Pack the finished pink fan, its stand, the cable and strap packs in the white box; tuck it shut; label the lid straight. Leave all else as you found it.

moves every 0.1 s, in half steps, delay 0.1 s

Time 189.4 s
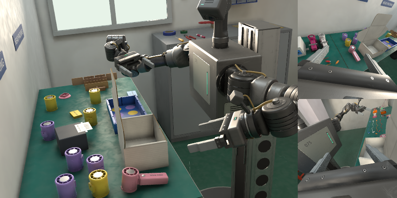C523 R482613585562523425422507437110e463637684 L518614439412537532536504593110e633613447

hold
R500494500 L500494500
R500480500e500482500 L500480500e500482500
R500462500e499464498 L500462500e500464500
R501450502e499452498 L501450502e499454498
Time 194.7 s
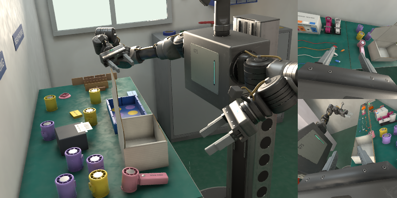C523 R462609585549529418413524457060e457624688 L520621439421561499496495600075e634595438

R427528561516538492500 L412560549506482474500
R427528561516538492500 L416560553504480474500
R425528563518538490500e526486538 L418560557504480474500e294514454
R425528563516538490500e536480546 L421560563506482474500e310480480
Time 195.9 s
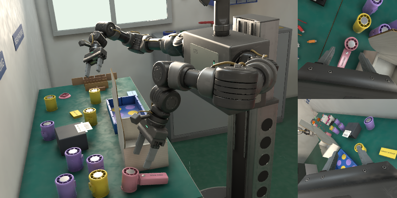C523 R419626623489555417418542539060e475612711 L478653476462591487460496591075e540579438

R441526563518538492500 L494506508502498498500
R445526562518538492500e506480508
R445526564516538492500e508480508 L502500498500500500500
R447528566516538492500e504480506
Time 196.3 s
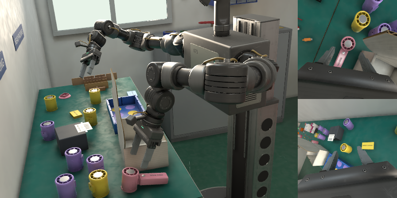C523 R407631636472565429433540563060e476609713 L477654477463592487458496591075e538578440

R449530566516540492500e502484504 L500500502
R451528566518540492500e498484500
R455526564516538492500e496486498
R455526564516538492500e492488494
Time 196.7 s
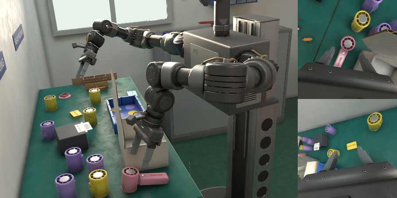C523 R399636647461573444452536580060e476607713 L477654477463592487458496591075e538578440

R457528564516538492500e488488492
R455528564518538492500e480488486
R457526564518538492500e480488484
R457526564516538492500e476486482
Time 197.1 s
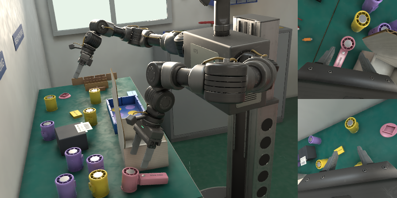C523 R389642662453581466480527594060e473604711 L477654477463592487459496591075e538578440

R457526564516538492500e476480478 Le500500500
R459528566516538492500e474478476 Le500502500
R459526566518538492500e472478470
R459526564518538492500e466474464
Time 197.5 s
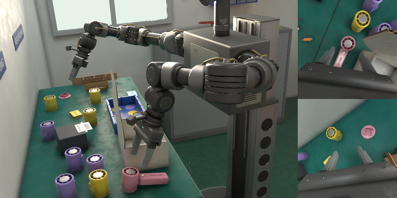C523 R381648675452587488506517598060e468600706 L477654477463592487459496591075e538578440

R459524564516538492500e462478460
R461524564516538492500
R463524562516536492500
R470522552514530492500
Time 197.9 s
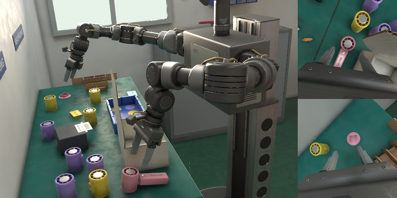C523 R373653688456590509532506595060e460597697 L477654477463592487458496591075e538578440

R478514536510522494500
R488508518506512498500
R496502506
hold
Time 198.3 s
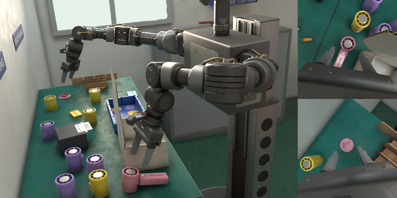C523 R370654693460590518541500591060e456596692 L477654477463592487459496591075e538578440

hold
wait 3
R500500498
hold
hold
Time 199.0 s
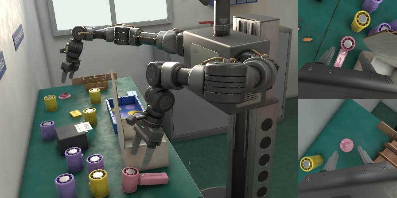C523 R370655692460590518541500591060e456596692 L477654477463592487459496591075e538578440

hold
R492514500500500500503 L496506498498506500500
R482534500 L490514494498514500500e506498498
R472560500 L480526490496524498500e506502496
R468578500500498500497 L474534488494530498497e504512494
